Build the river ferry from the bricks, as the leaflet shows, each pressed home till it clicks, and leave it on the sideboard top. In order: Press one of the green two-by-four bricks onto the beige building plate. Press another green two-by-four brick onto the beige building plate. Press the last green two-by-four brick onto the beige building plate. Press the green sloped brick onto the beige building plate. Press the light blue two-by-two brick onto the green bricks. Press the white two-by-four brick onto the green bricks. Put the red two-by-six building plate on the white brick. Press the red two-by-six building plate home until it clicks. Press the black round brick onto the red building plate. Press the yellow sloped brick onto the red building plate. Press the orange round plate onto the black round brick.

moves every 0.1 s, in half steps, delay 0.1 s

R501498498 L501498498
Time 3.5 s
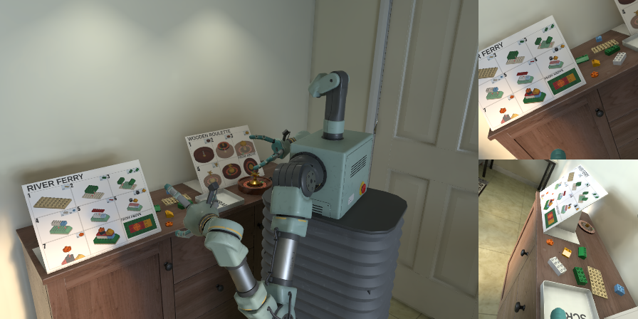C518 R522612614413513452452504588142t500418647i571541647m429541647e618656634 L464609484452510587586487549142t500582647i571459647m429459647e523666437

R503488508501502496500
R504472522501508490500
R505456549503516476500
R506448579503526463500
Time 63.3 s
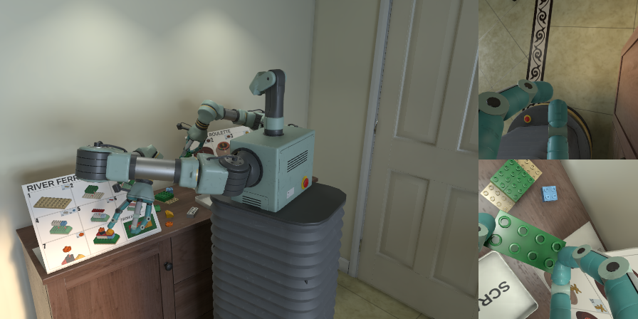C518 R442621654457587526534489593039t500433646i505506646m495506647e528589672 L416641509485584448404500528056t500584646i512493647m491495647e408573475

hold
hold
R476496497499504501500e480490493 Le499500501
R449498500497510503500e458488484
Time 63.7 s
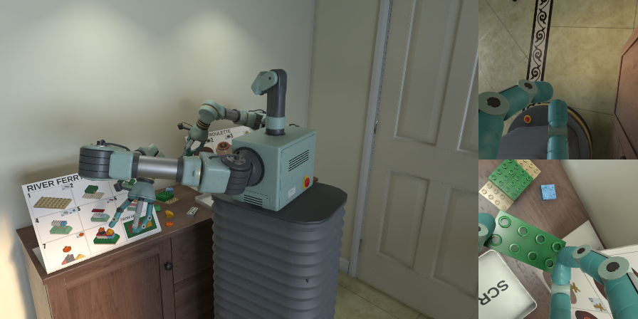C518 R442621655457587526534489593039t500433646i505506646m495506647e527589672 L416641510485584448404500528056t500584646i512493647m491495647e408573475

R411512503495516506500e432486471
R383532505493520507500e409500458
R367560504492522509500e397514450
R366586503492522509500e401532443
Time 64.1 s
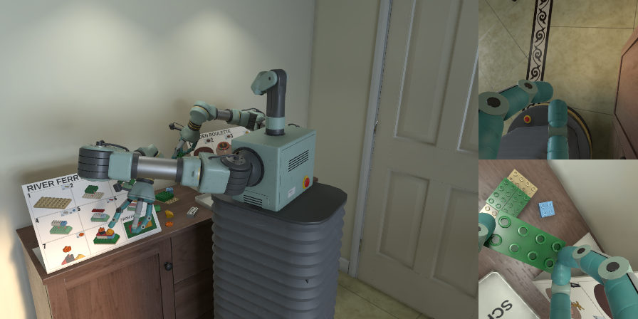C518 R428624656457586527543493590039t500433646i505506646m495506647e514587666 L416641510484584448404500528056t500584646i512493647m491495647e408573475

R383616502493520510500e409552442
R407636502495516509500e425568446
R436644502497512506500e447572455
R462640501499508504500
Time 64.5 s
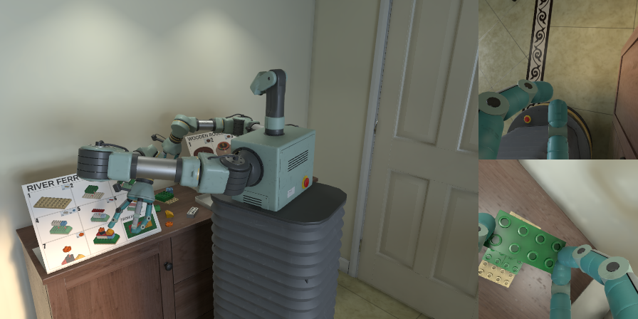C518 R408642656457586528553498585039t500433646i505506646m495506647e501596657 L416641510485584448404500528056t500584646i512493647m491495647e408573475

R482616500
R494590500
R500552500
hold
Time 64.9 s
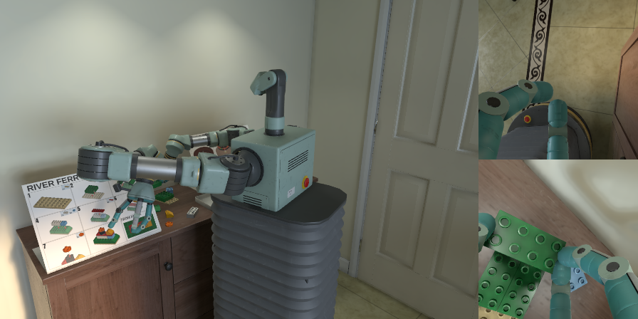C518 R404661656457585529555499584039t500433646i505506646m495506647e499605654 L416641510485584448404500528056t500584646i512493647m491495647e408573475

R503506500499500501500
hold
hold
hold
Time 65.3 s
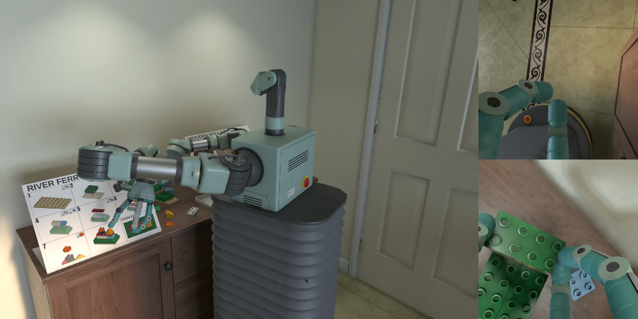C518 R404663656456585529555500584039t500433646i505506646m495506647e499606654 L416641510485584448404500528056t500584646i512493647m491495647e408573475

hold
hold
R507496501
hold
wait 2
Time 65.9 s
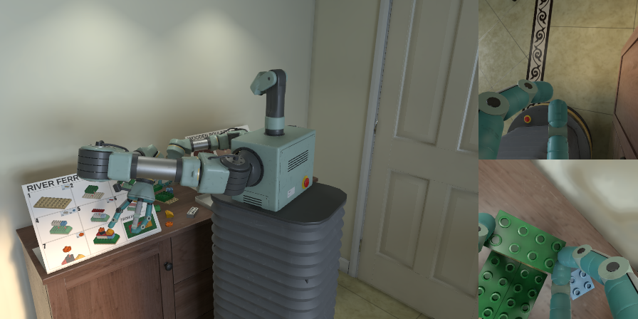C518 R405663657456585529555500584039t500433646i505506646m495506647e500606655 L416641510485584448404500528056t500584646i512493647m491495647e408573475

hold
R507500501504502501500
R511506502507502501500e500498500
R513516504507502501500e500498500
R510522501e497502497
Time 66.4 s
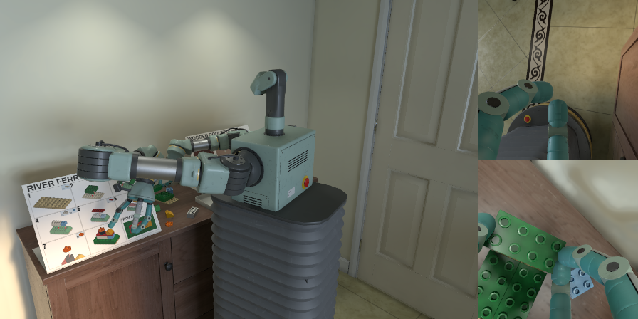C518 R406664657456584531556498583039t500433646i505506646m495506647e500606655 L416641510485584448404500528056t500584646i512493647m491495647e408573475

R508526500e498510496
R505524497
R504520498
R504514498
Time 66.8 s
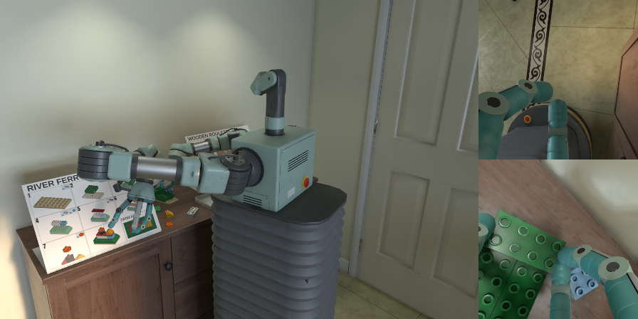C518 R407668657456584532556497583039t500433646i505506646m495506647e500607655 L416641510485584448404500528056t500584646i512493647m491495647e408573475

hold
R503502500t499538497m532478467
hold
hold
hold
